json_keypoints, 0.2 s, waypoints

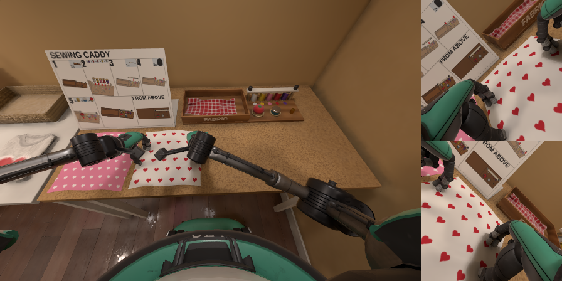R 403 46 815, 0 0 -100, 98 19 0, 46, tips 15 7 124, 24 66 125, 6 70 125, -10 41 66, -21 39 60. L 408 246 815, 1 0 -100, -99 15 -1, 50, tips 15 -3 124, 24 -67 125, 6 -69 125, -10 -40 66, -22 -39 59. Base. Camera 125 -3 1294, 57 -2 -82, -4 -100 0
{"right": {"points": [402.5, 45.9, 934.5, 370.3, 39.3, 814.5, 435.3, 51.8, 814.6], "thumb": [14.7, 7.1, 124.3], "index": [23.8, 66.5, 124.8], "middle": [5.9, 70.1, 124.9], "ring": [-9.7, 40.7, 66.2], "little": [-21.1, 39.0, 59.7]}, "left": {"points": [407.2, 245.8, 934.6, 373.9, 251.2, 814.3, 442.7, 241.0, 814.9], "thumb": [15.0, -3.2, 124.4], "index": [23.6, -66.9, 125.2], "middle": [6.3, -68.8, 125.1], "ring": [-9.9, -40.4, 65.9], "little": [-21.5, -39.1, 59.2]}, "base": [0.0, 0.0, 0.000]}

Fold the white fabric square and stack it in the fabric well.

{"right": {"points": [406.0, 46.2, 930.2, 375.7, 39.7, 810.3, 435.9, 51.2, 810.1], "thumb": [14.7, 9.2, 124.3], "index": [23.8, 63.5, 124.8], "middle": [5.9, 66.1, 124.9], "ring": [-9.7, 40.7, 65.8], "little": [-20.9, 39.1, 60.0]}, "left": {"points": [410.1, 245.6, 930.3, 378.8, 250.8, 810.3, 441.8, 241.5, 810.4], "thumb": [15.2, -5.4, 124.6], "index": [23.5, -63.4, 125.3], "middle": [6.3, -63.8, 125.1], "ring": [-9.9, -40.5, 66.1], "little": [-21.0, -39.1, 59.0]}}
